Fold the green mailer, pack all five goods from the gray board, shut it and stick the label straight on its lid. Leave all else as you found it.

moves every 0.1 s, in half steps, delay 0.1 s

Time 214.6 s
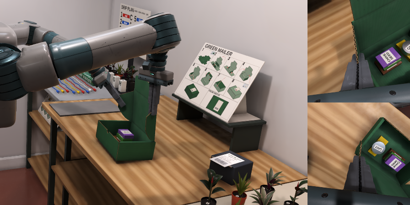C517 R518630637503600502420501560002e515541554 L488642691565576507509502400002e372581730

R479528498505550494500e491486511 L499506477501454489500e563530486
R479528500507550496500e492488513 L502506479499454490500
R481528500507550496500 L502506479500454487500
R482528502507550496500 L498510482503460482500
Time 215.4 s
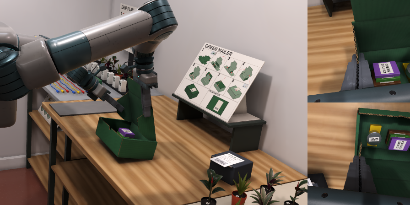C517 R513633638517598508461499592002e510532556 L486645685570560540550498414002e388595725

R463532482517512467500e475474527 L479526488516500457500e466578486
R462534480518506463500e482494531 L482528489518502457500e464578484
R464536480517502461500e486510542 L484532488516502457500e465576482
R469536481515502462500e485522553 L488534489516502457500e466574479
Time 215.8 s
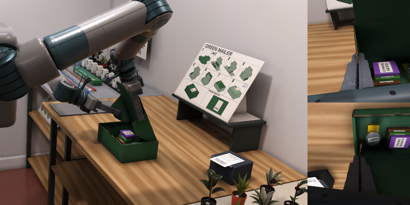C517 R507637636537591518466495594002e506526559 L483649684581537546551497414003e384608723

R469538482515502462500e492542561 L488534489515504460500
R470538486517502461500e501570563 L489526491509504470500
R473536488517502461500e509586560
R481526493514502472500e508576546
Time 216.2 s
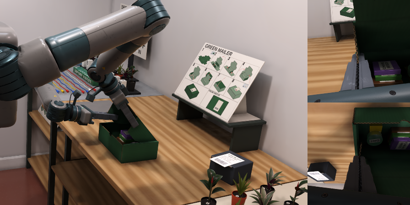C517 R503642634555579526465494594002e505530567 L482653683586514549550494413003e380619719

R490518495
hold
L500498494497504503500
hold
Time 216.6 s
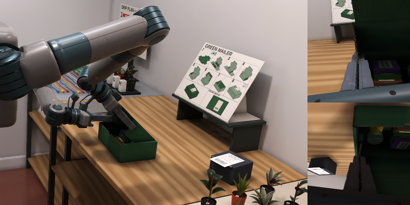C517 R501644633563572530465492593002e506538572 L482654683586512549550494414003e380621718

hold
R499508498497502499520
hold
hold
hold
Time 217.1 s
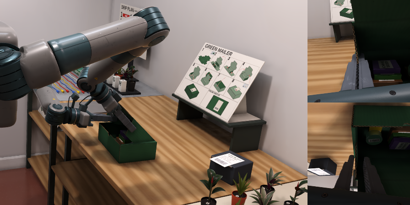C517 R501645634563572529465492593022e505539572 L482654682587514547549493413002e379620719

R496492495
R484468484501496497500e517504474
R473442469503490497500e520488456
R486438435e533484425
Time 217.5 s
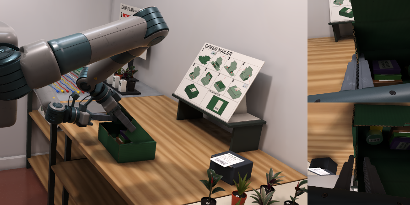C517 R500644633563572529465493594022e505539572 L482654683587515547548493413002e379620719

R511448408499490498503e550496392
R527464412492484501500e551494377
R531468438486472502504e538478377
R522468470480464504500
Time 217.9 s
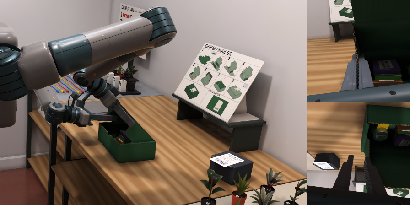C517 R500636622562571533459494591025e512538558 L481654683587515547548493413002e379620719

R514466491478458505503
R509466501477456507500
R508464504475456508500e486440431
R508464504475456508500e481438441
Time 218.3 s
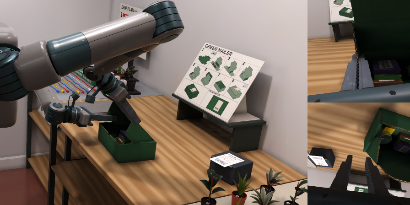C517 R503631619553577536441502581030e514531543 L482654683587515547549493413002e379620719

R508464506477456507505e477440448
R506464506477454507500e486460450
R508464506477454507503e494478449
R508464504477454507500e494482456
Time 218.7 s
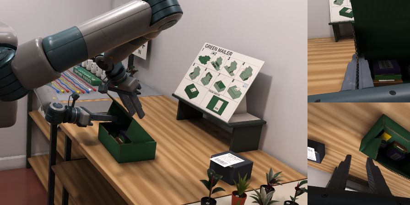C517 R505626620541583537424509564035e511521534 L482654683587515547549493413002e379620719

R508466504477456507504e490480469
R503468510477456507500
R497472518477456505503
R490480528477454505500
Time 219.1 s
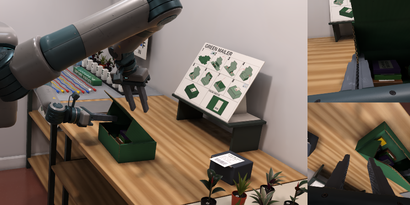C517 R506621621529589534410513542042e509517528 L482654683587515547549493413002e379620719

R484486536477454505504
R480492542477454507500
R478492543477454507504
R478494543477454507500
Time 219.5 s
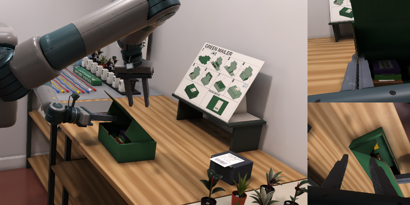C517 R505618626519594528403514518049e509517533 L482654683587515547549493413002e379620719

R478492543477456505504
R478494543475456506500
R479496547475456506503e494530582
R478506557477454507500e492538595
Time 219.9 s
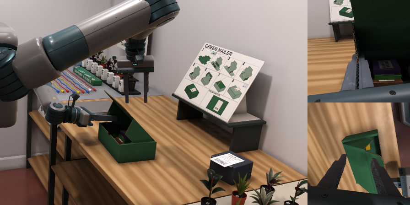C517 R502617633510598519401511492057e509521542 L482654683587515547549493413002e379620719

R480516569477454507504
R479524580477454507500
R481528579478458505500
R485520559485470505500
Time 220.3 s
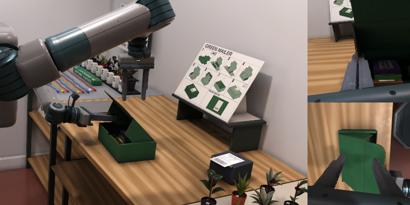C517 R499619644502600507406505467064e507527558 L482654683587515547549493413002e379620719

hold
R495502510
hold
hold
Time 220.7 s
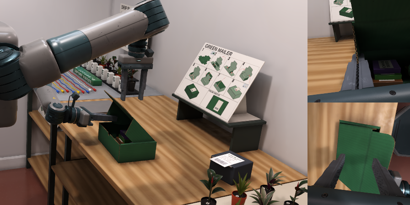C517 R497622651500600500411500455064e505533569 L482654683587515547549494413002e379620719

hold
hold
hold
L497496497
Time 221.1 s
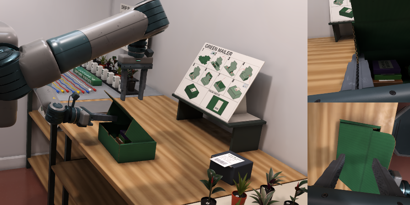C517 R497622652500600500411500455064e505533569 L482654683587515547549493413002e379620719

R497498499
L495496497
hold
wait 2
R472518479500502500500
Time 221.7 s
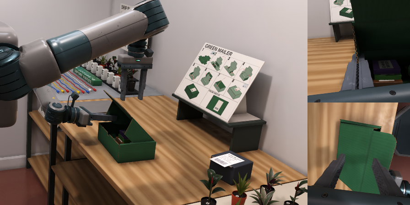C517 R496622652500600500411500455064e504533569 L481654683587514547549493413002e379620719

R449540464500504500500
R442560462
R457566470
R478568484
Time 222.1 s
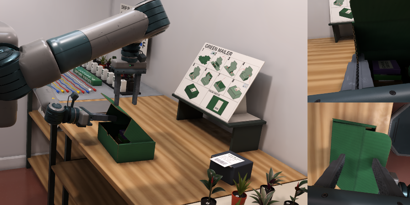C517 R490628648500600501410500456064e505533568 L481654682587513547548493412002e378620719

R498570492499500498500
R513564500502500493500e500526519
R522556503505500484491e493512519
R525544505511500474500e483490520
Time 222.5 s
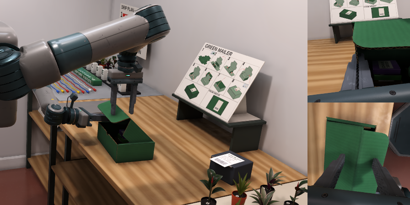C517 R489637648501600501410502457065e506537570 L481654682587512547548493412002e378621719

R520530504513498469500
R513518502512498473500
hold
hold
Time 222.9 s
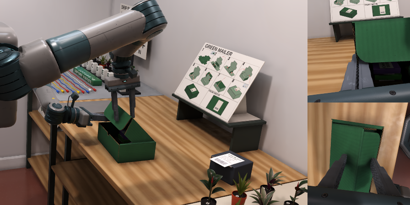C517 R492642649515599508411517457056e503534572 L481654683587514548549494413002e379620719

R503504497500500500505
R496496495497500509500
R489486491491500518506
R482476489487500525500
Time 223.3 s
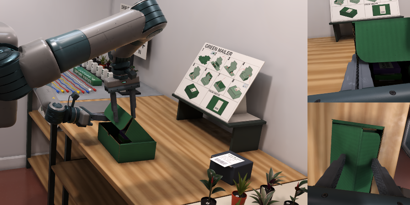C517 R492642648514599507411516457066e503534572 L481654683587515548549494413002e379620719

R482470489486500528500 L499498496499502498514
R485478492490500522500 L499498496
R492486494
hold
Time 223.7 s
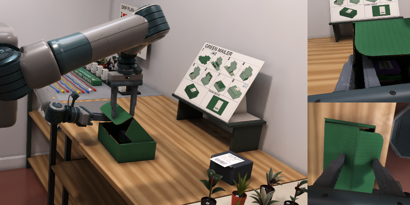C517 R489638647501600501410501456066e506537570 L481654683587515547549493413016e379620719

L494498494
L471494480499498498500
L440490464501498497500
L418488453501496497500e477530488
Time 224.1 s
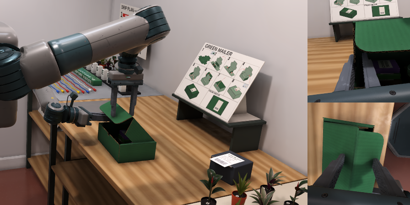C517 R489638647500600500410500456066e506538570 L479653682587514547549493413016e378621719

L411488451501496497500e477532486
L434490462e486524490
hold
hold
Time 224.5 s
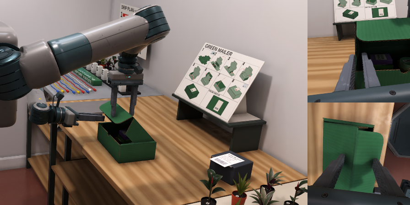C517 R489638647500600500410500456066e506537570 L467652675586513549550492414016e374625717

hold
hold
L492494513495508512493
L486492528491516524484
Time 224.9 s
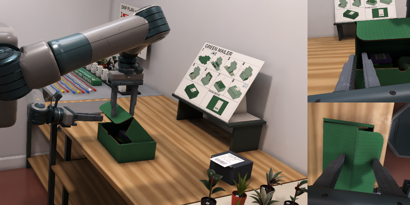C517 R489638647500600500410500456066e506538570 L466652674586513549550492414016e374626717

L492492542486522534500
L510498545482524537500
L543508543481524540500e466378546
L567516540482524537500e494392533
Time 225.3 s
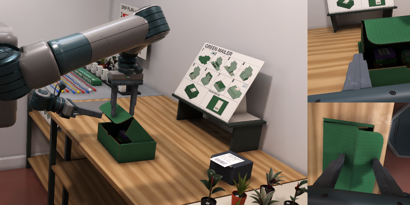C517 R489638647500600500410500456066e506538570 L466652681587531538542494409000e365613724

L565530528486518530500
L545540517491512518500
L521534506495506510500
hold
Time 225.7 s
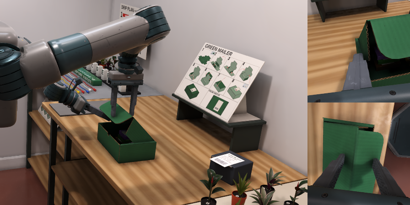C517 R489638647500600500410500456066e506538570 L475657686585546527534493406000e365600728

hold
hold
hold
R511512503499498498497
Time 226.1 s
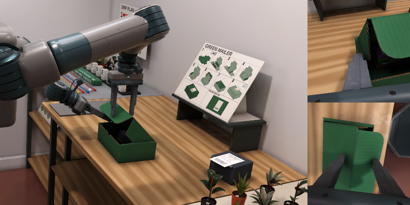C517 R489638647500600500410500456066e506538570 L476657686585546526533493406000e365600728

R519524509503496495500
R522528510508496485493
R519524507513498475490
R511520503517498467500
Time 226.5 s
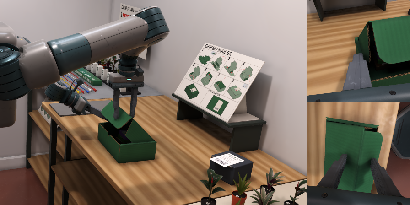C517 R491641648504600502411504455054e506539571 L476657686585546526533492406000e365600728

R504518501516500465500e468458519
R499524496518500465500e461458529
R491530492518500463500
R489536491520500462500
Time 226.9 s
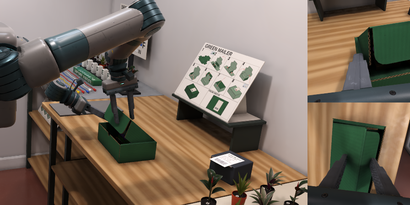C517 R492644649522597511414524456054e502533573 L476657686585546526533492406000e365600728

R486540490519500460500e464502551
R486542490519500460500e480536550
R486542490518500465497e495558544
R477536488e503552530
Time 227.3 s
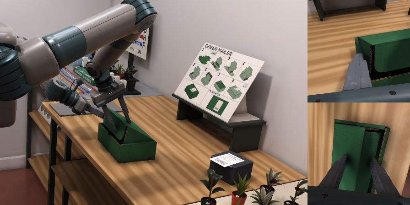C517 R490650647542589520421546460055e496531581 L476657686585546526533492406000e365600728

R469526482505500494507
R467520481492500515500
R471516482484500530500 L498504501
R477514486478500543500 L493478511502502506500
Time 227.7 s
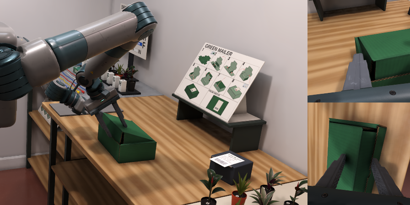C517 R486654645544587522423550461061e496538584 L476657686585546526533492406000e365600728

R482514489477500547500 L488450523502506508510
R487514492477500547500 L488444529507516515507e455424516
R487516493477500547500 L490456522511528522500e459414515
R490522495479498547500 L494476514513536529500
